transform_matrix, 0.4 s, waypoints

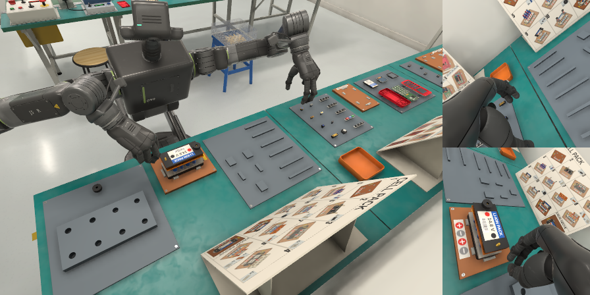R 501 -161 108, 0 0 -100, 72 70 0, 1, tips 15 41 123, 24 57 125, 6 56 125, -10 40 65, -21 39 58. L 504 389 147, 0 -1 -100, -100 -1 0, 74, tips 15 -2 124, 24 -91 126, 7 -91 125, -10 -40 66, -21 -39 59. Base. Camera 960 -217 639, -55 37 -75, 50 86 5
right matrix: -0.698 0.716 -0.004 0.501 0.716 0.698 -0.003 -0.161 0.001 -0.005 -1.000 0.108; gripper: 0.001; thumb: 0.015 0.041 0.123; index: 0.024 0.057 0.125; middle: 0.006 0.056 0.125; ring: -0.010 0.040 0.065; little: -0.021 0.039 0.058
left matrix: 0.005 -1.000 0.000 0.504 -1.000 -0.005 -0.007 0.389 0.007 0.000 -1.000 0.147; gripper: 0.074; thumb: 0.015 -0.002 0.124; index: 0.024 -0.091 0.126; middle: 0.007 -0.091 0.125; ring: -0.010 -0.040 0.066; little: -0.021 -0.039 0.059
base: 0.000 0.000 0.000

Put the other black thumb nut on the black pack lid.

right matrix: -0.698 0.716 -0.004 0.494 0.716 0.698 -0.002 -0.297 0.001 -0.004 -1.000 0.099; gripper: 0.037; thumb: 0.015 0.021 0.124; index: 0.024 0.073 0.125; middle: 0.006 0.073 0.125; ring: -0.010 0.041 0.066; little: -0.021 0.039 0.060
left matrix: 0.005 -1.000 0.000 0.503 -1.000 -0.005 -0.005 0.387 0.005 0.000 -1.000 0.148; gripper: 0.073; middle: 0.006 -0.090 0.125
